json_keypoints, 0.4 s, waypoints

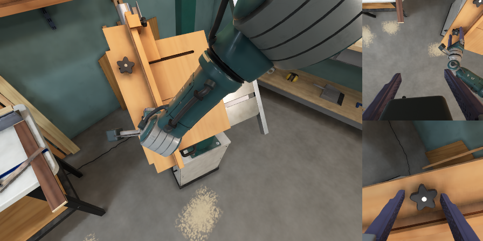R 414 -201 1093, 65 -27 -71, 49 -56 67, 66. L 349 -2 1491, 0 0 -100, 0 -100 0, 80. Camera 149 -57 1476, 40 -46 -79, -76 -66 0
{"right": {"points": [335.9, -169.0, 1178.2, 393.4, -177.3, 1064.8, 435.1, -225.6, 1121.8]}, "left": {"points": [349.1, -1.7, 1611.1, 349.1, -51.7, 1491.1, 349.1, 48.3, 1491.1]}}

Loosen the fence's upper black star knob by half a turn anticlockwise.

{"right": {"points": [322.4, -163.4, 1211.4, 395.4, -158.5, 1107.1, 406.4, -233.7, 1146.4]}, "left": {"points": [349.0, -1.7, 1611.3, 349.1, -51.8, 1491.3, 349.1, 48.2, 1491.3]}}
